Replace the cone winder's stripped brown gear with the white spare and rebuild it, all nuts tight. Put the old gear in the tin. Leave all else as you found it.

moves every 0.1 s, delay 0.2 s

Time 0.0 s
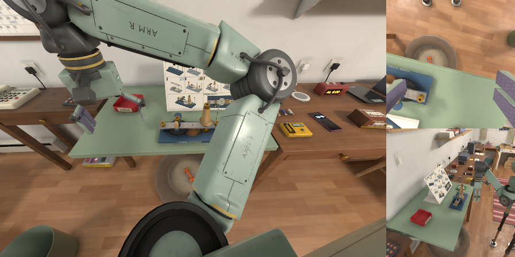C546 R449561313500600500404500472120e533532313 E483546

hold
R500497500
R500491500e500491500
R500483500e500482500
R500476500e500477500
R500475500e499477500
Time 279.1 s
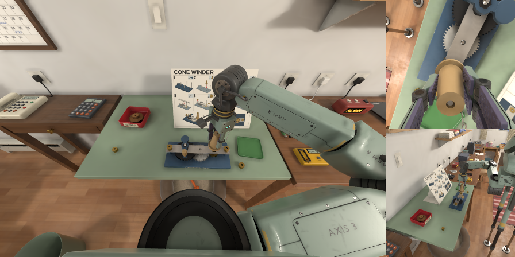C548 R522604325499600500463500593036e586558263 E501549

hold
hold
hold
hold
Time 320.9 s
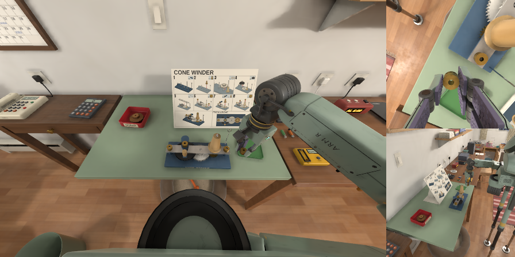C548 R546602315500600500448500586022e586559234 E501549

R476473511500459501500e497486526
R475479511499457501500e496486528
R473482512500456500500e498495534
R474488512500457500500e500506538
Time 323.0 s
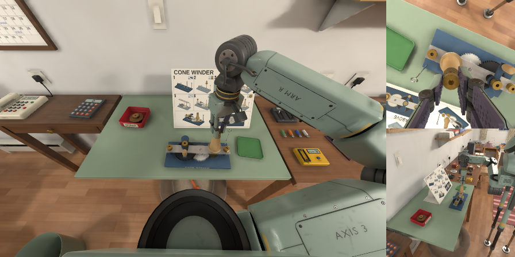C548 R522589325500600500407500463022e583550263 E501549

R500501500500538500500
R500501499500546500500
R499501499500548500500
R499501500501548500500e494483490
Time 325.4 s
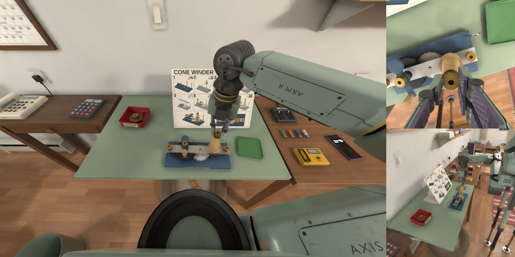C548 R522591326500600500594500465022e579537257 E501549

hold
hold
R500500500500503500500e501502501
R500500500500521500500e506515507
R500501500500540500500e505512506
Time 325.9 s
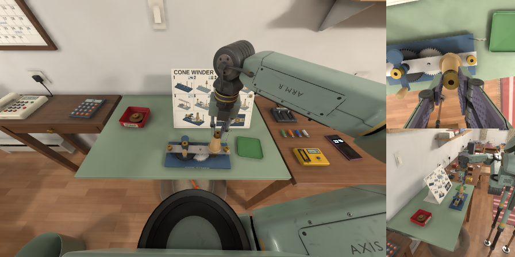C548 R522591326500600500598500482022e579538257 E501549

R500501500500550500500e502506503
R500501500500551500500e502504501
R500501500500551500500e500500499
R500501500500552500500e500500500
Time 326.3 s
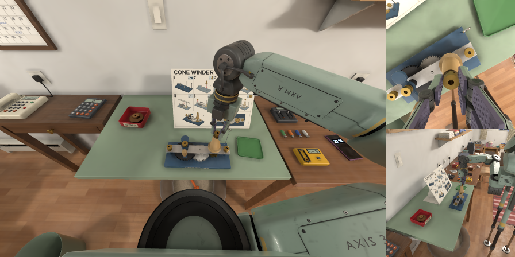C548 R522591326500600500578500438022e581541258 E501549

R500501500500552500500e500498498
R500501500500552500500e500498498
R500501500500551500500e498494496
R500501500500548500500e499497497
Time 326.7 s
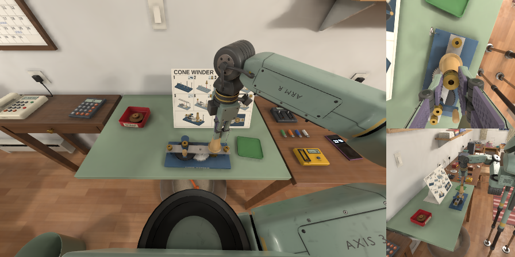C548 R522591326500600500513500401022e581541258 E501549

R500501500500530500500
R500501500500510500500
hold
hold
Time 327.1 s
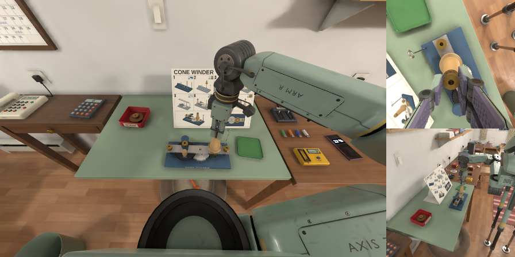C548 R522591326500600500452500412022e580539257 E501549

R500501500500499500511
R500501500500495500500
R500501500500474500500e507517508
R500500500500453500500
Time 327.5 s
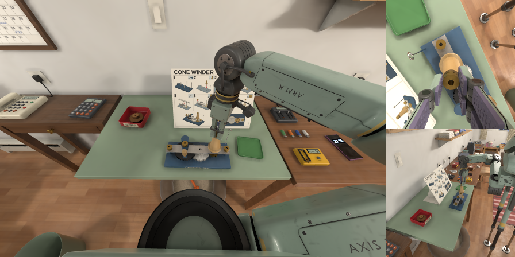C548 R522591326500600500452500413024e580539257 E501549

R500500500500444500500
R500500500500442500500e504516509
R500500500500441500500e500502502
R500500500500441500500e500501501
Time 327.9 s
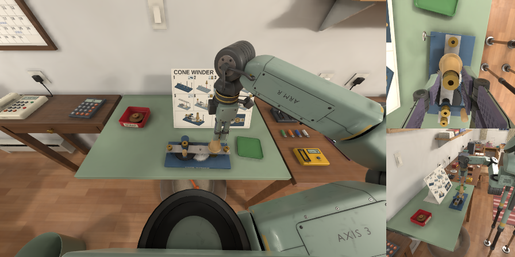C548 R522591325500600500517500402033e583549262 E501549

R500500500500441500500e501504502
R500500500500441500500e500500500
R500500500500441500500e499498500
R500500500500442500500e499498500
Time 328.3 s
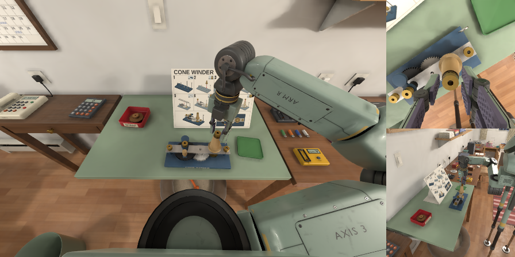C548 R522591326500600500587500451033e584551263 E501549

R500500500500442500500e500500500
R500500500500441500500e499496498
R500500500500441500500e500499499
R500499500500441500500e501503501
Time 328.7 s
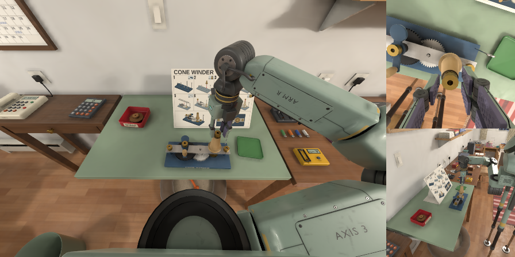C548 R522591326500600500593500536033e583550263 E501549

R500500500500442500500e500501501
R500500500500441500500e500499499
R500500500500441500500e500502501
R500500500500442500500e500502501
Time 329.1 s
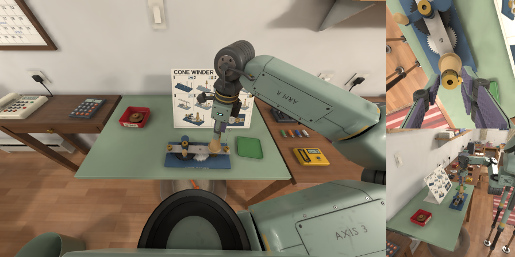C548 R522591326500600500531500595033e583550263 E501549

R500500500500441500500e499498500
R500499499500442500500e499496498
R500500499500441500500e499499500
R500500500500441500500e500500500
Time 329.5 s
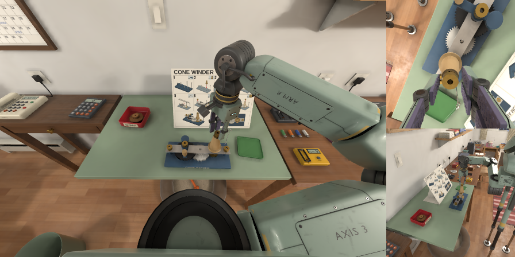C548 R522591326500600500447500585033e583550263 E501549

R500500501500441500500e499498501
R500500500500441500500e500504504
R500500500500442500500e501505503
R500500500500444500483e501509506
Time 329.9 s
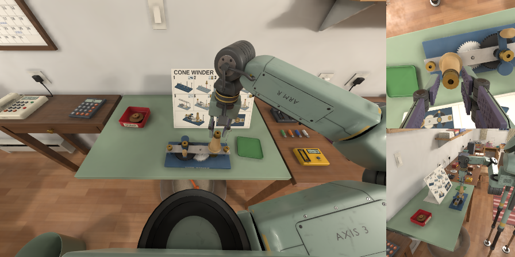C548 R522591326500600500401500513033e583550262 E501549

R500500500500466500500
R499500500500489500500
hold
hold
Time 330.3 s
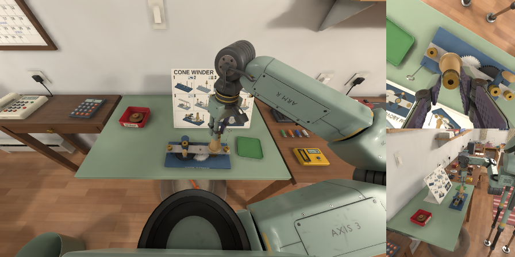C548 R522591325500600500412500452025e584553264 E501549

hold
R499500500500500500493
hold
hold
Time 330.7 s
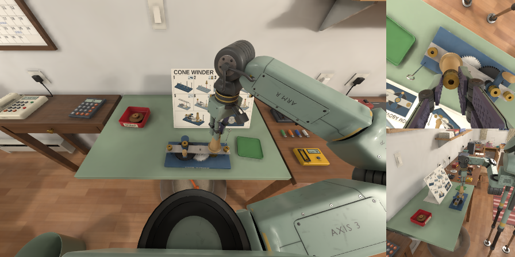C548 R522591325500600500412500452022e584554265 E501549

R499500500500524500500
R499500500500549500500e494473485
R499500500500558500500
R499500500500558500500e493477488
R499500500500558500500e495486493
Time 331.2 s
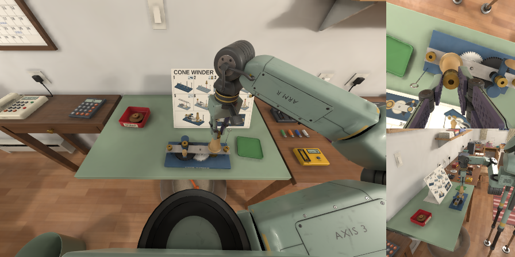C548 R522591326500600500401500484022e583548262 E501549

R499500500500559500500e498494497
R499500500500559500500e500500500
R499500500500557500500e501503502
R499500501500559500500e500500501
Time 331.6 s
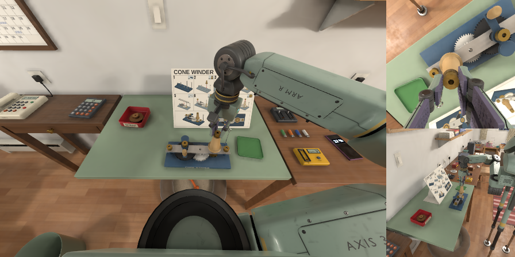C548 R522591325500600500425500566022e581541258 E501549

R499500501500558500500e500498500
R499500501500557500500e500500501
R500500501500557500500e500499499
R500500501500557500500e500500500
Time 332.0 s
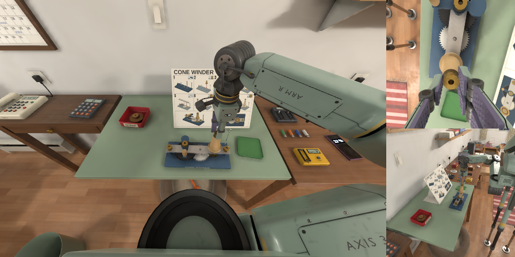C548 R522591325500600500502500600022e581541258 E501549

R500500501500557500500e501502501
R500500501500557500500e501503502
R500500501500558500500e500499499
R500500501500558500500e500499499
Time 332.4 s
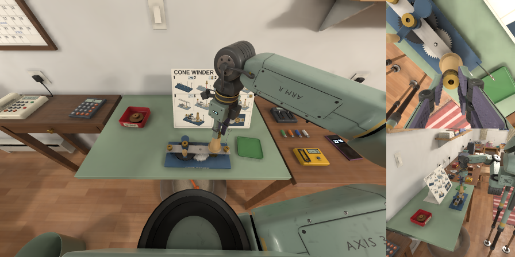C548 R522591325500600500577500564022e581541258 E501549

R500500500500558499500e500500501
R500500500500559499500e501503502
R500500500500558500500e500499499
R500500500500557500500e499498499
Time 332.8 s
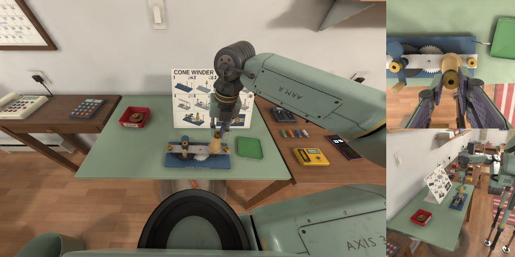C548 R522591325500600500599500484022e581541258 E501549

R500500500500558500500e500501501
R500500500500557500500e501503502
R500500500500557500500e499498500
R500500499500559500500e498496498
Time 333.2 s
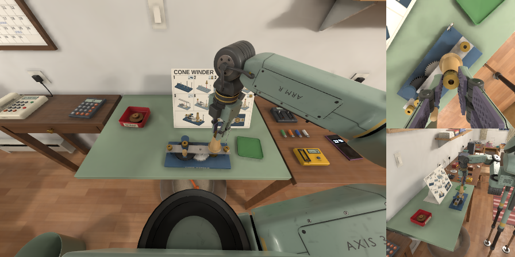C548 R522591326500600500551500414022e581542258 E501549

R500500499500555500511e500502501
R500500499500533500500e502506503
R500500500500507500500
R500500500500477500500
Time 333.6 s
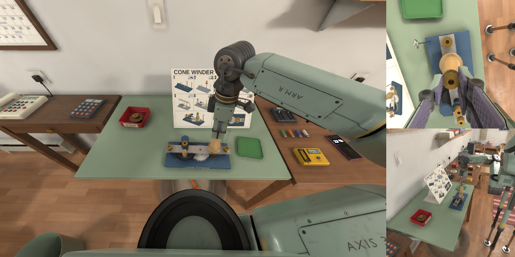C549 R522591325500600500470500404024e581541258 E501549

R500500500500454500500
R500500500500443500500e505520512
R500500500500441500500e502511507
R500500500500440500500e500502502
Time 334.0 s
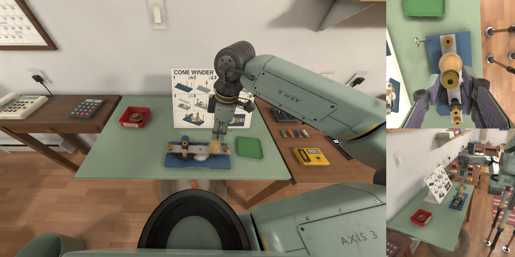C548 R522591325500600500495500400033e583548261 E501549

R500500500500442499500e499497500
R500500500500442500500e498495499
R500500500500440500500e500500500
R500500500500441500500e501503501
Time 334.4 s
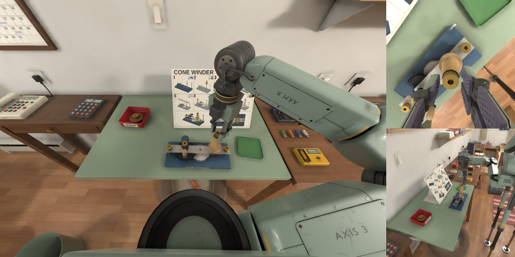C548 R522591325500600500573500432033e583550263 E501549

R500500500500441500500e500500500
R500500500500442500500e500499499
R500500500500442500500e501503501
R500500500500442500500e500501501
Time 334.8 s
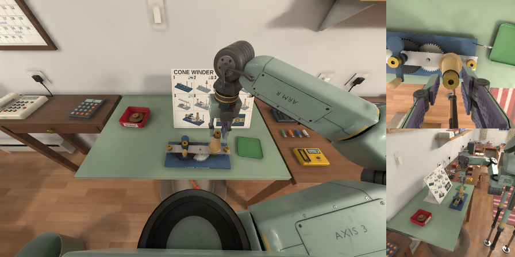C548 R522591325500600500599500515033e583550263 E501549

R500500500500441500500e500499499
R500500500500440500500e499496498
R500500500500442500500e500500500
R500500500500442500500e499499500
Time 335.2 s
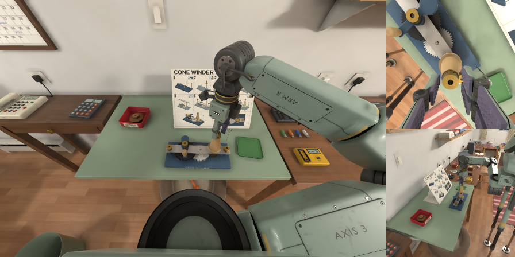C548 R522591325500600500552500586033e584550263 E501549

R500500500500441500500e499498499
R500500500500441500500e500502501
R500500500500440500500e500502502
R500500500500441500500e500499500
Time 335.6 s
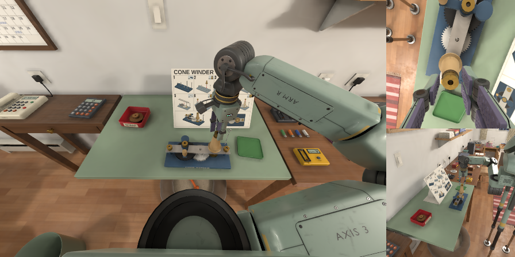C548 R522591325500600500468500595033e583550262 E501549

R500500500500441500500e500500501
R500500500500442500500e500502502
R500500500500441500500e500500500
R500500500500441500500e501507504
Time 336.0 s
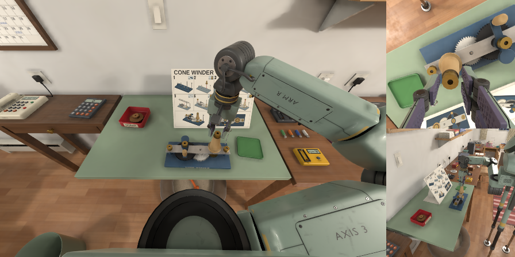C548 R522591325500600500406500535033e584551263 E501549

R500500500500446500483
R500500500500466500500
hold
R500500500
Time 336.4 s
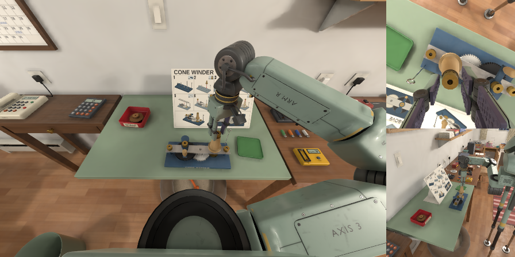C548 R522591325500600500412500453032e584555265 E501549

hold
hold
R499500499500525500493e498484491
R499500499500549500504
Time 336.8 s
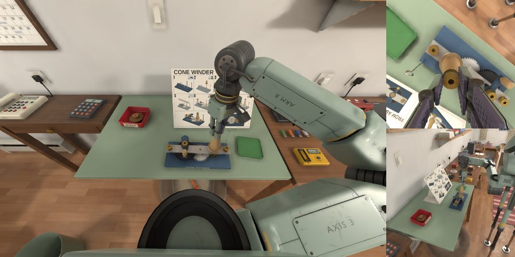C548 R522591326500600500418500443022e585557266 E501549

R499500499500558500500e492467482
R499500500500560500500
R499500500500560500500e493478489
R499500500500560500500e498493497
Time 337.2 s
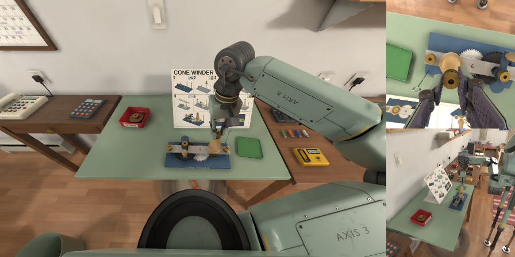C548 R522591326500600500400500496022e583547261 E501549

R499500500500558500500e499496499
R499500500500559500500e499497499
R499500500500561500500e499499500
R499500501500560500500e501503502
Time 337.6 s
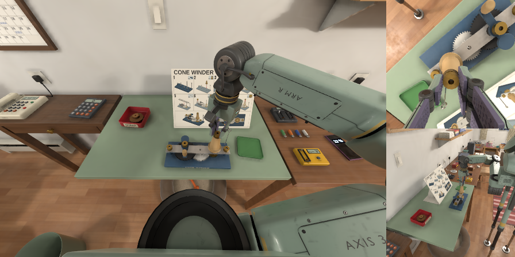C548 R522591325500600500432500574022e581542258 E501549

R499500501500559500500e500499500
R499500501500560500500e500499500
R499500501500560500500e501502502
R500500501501560500500e501503501
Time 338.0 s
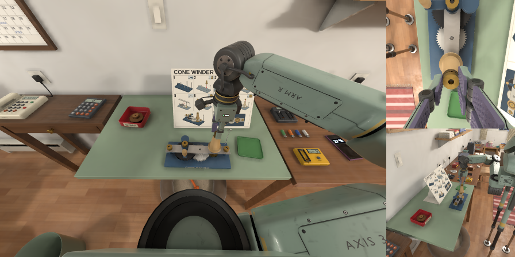C548 R522591325500600500514500599022e581541258 E501549

R500500501501559500500e499497498
R500500501501559500500e499498499
R500500501500559500500e501502501
R500500501500559500500e501502501
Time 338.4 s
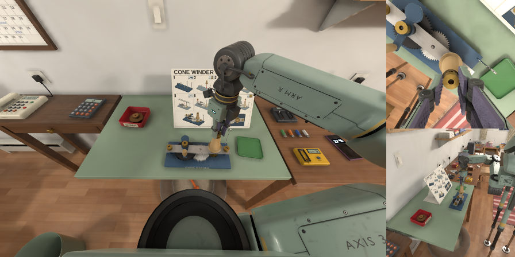C548 R522591325500600500586500551022e581541258 E501549

R500500501500559500500e499497498
R500500500500559500500e499498499
R500500500500560499500e502503501
R500500500500559499500e501502502
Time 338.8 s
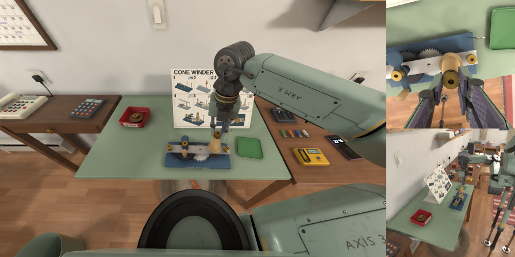C548 R522591325500600500595500468022e581541258 E501549

R500500500500558500500e499496498
R500500500500558500500e499496498
R500500500500558500500e500500499
R500500500500556500511e500501500
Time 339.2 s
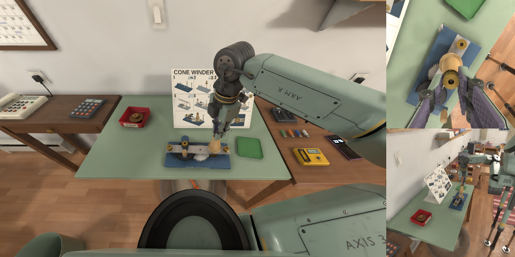C548 R522592326500600500534500406022e581541258 E501549

R500500499500535500500e500502501
R500500499500507500500
R500500500500477500500
R500500501500453500500
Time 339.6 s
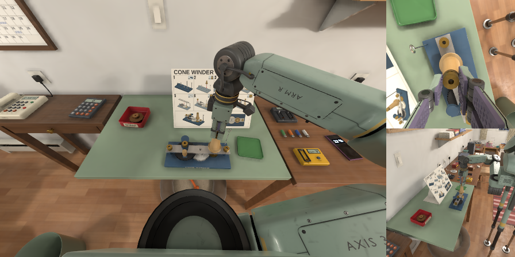C548 R522591325500600500463500407026e581541258 E501549

R500501501500443500500e507525514
R500501500500441500500e504516509
R500500499500441500500e501503501
R500500499500440500500e498495498
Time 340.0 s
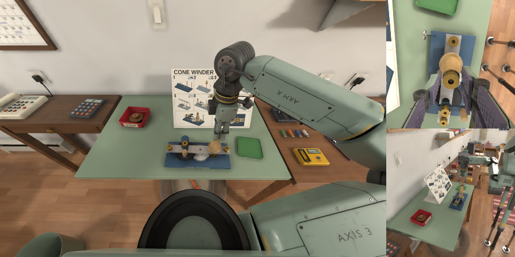C549 R522591326500600500518500402033e583549262 E501549

R500500500500441500500e499496498
R500500501500442500500e500501502
R500500500500441500500e499499501
R500500500500440500500e500499499
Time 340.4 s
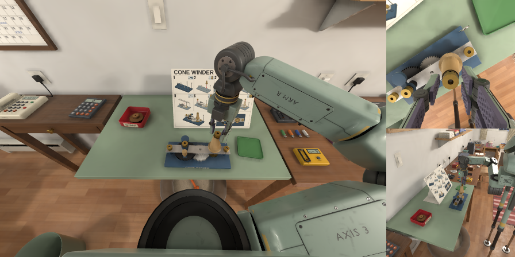C548 R522592325500600500588500452033e583550262 E501549

R500500500500442500500e501503501
R500500500500442500500e501502501
R500500500500441500500e500499499
R500500500500441500500e500500500
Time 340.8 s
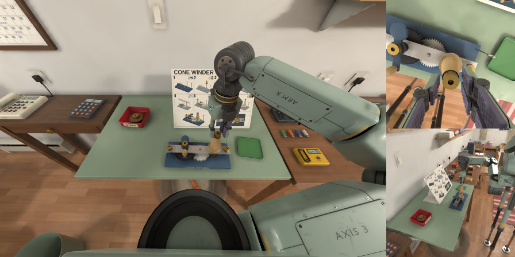C548 R522592326500600500593500537033e584550263 E501549

R500500500500442500500e501503501
R500500500500441500500e500500500
R500500500500440500500e500499499
R500500500500440500500e500498498
